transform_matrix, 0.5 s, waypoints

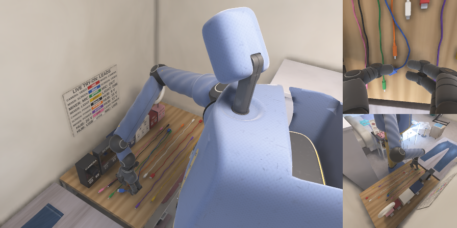R 519 -257 36, 9 -8 -99, -93 34 -12, 29, tips 0 -26 158, 15 25 160, -15 25 160. Base. Camera 96 514 1234, 19 -76 -61, -96 -28 4
matrix: -0.345 -0.934 0.094 0.519 -0.938 0.338 -0.084 -0.257 0.047 -0.117 -0.992 0.036; gripper: 0.029; thumb: 0.000 -0.026 0.158; index: 0.015 0.025 0.160; middle: -0.015 0.025 0.160
base: 0.000 0.000 0.000

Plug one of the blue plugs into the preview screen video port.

matrix: -0.809 -0.579 0.103 0.534 -0.587 0.788 -0.186 -0.248 0.026 -0.211 -0.977 0.037; gripper: 0.028
